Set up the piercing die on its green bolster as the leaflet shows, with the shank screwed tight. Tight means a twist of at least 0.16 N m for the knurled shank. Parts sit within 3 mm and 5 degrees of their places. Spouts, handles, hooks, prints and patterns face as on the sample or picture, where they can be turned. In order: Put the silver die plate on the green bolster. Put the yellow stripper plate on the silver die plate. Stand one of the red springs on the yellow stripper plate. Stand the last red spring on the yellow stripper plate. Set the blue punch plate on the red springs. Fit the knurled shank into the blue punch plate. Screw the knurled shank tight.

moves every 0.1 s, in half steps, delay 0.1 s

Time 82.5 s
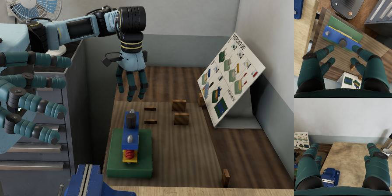C529 R472552342594529517517504402112t519434631i519566631m481566631r481434631e423607305 L491613461500600500452500588041t519528631i519471631m481472631r481528631e466580529

hold
hold
hold
hold
hold
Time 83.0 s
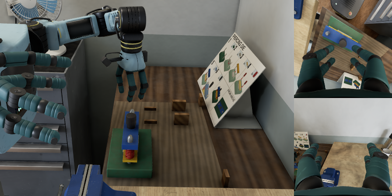C529 R472552342594529517517504402112t519434631i519566631m481566631r481434631e423607305 L492614461500600500452500588041t519528631i519471631m481472631r481528631e466580529

done
